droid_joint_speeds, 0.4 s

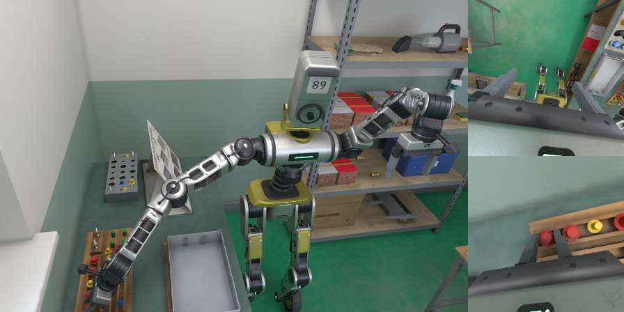R joints 55 66 -75 31 64 -52 69, 367 -784 42, 0 -56 -83, -100 0 0, 32. L joints 152 14 -135 57 -30 109 -151, 437 160 546, 0 0 -100, 0 -100 0, 110. Torso joints 439. Base. Camera 1115 -535 1109, -80 21 -56, 21 98 7

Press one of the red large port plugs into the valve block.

[-0.02, 0.02, 0.01, 0.04, 0.01, 0.02, 0.03, 1.00, 0.00, 0.00, 0.00, 0.00, 0.00, 0.00, 0.00, 0.00, 0.000, 0.000, 0.000, 0.000]
